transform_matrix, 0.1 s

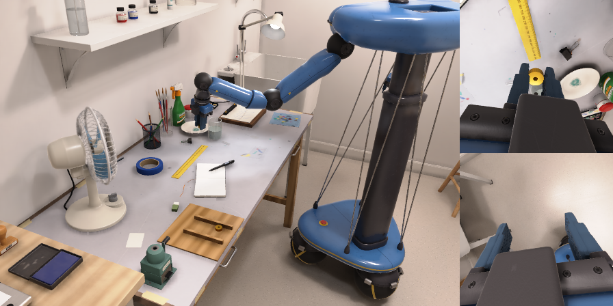R 364 -410 861, 36 -24 -90, -80 -57 -16, 80. L 229 797 900, 21 0 -98, 90 39 20, 23. Base. Camera -1328 1287 1660, 81 -33 -48, -37 -93 2
right matrix: 0.476 -0.803 0.359 0.364 -0.782 -0.573 -0.245 -0.410 0.402 -0.164 -0.901 0.861; gripper: 0.080
left matrix: -0.381 0.899 0.215 0.229 0.921 0.390 0.004 0.797 -0.080 0.199 -0.977 0.900; gripper: 0.023
base: 0.000 0.000 0.000

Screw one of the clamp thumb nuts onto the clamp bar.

right matrix: 0.476 -0.803 0.358 0.364 -0.782 -0.573 -0.244 -0.410 0.402 -0.164 -0.901 0.861
left matrix: -0.423 0.839 0.342 0.256 0.893 0.451 -0.003 0.777 -0.157 0.305 -0.940 0.900; gripper: 0.000
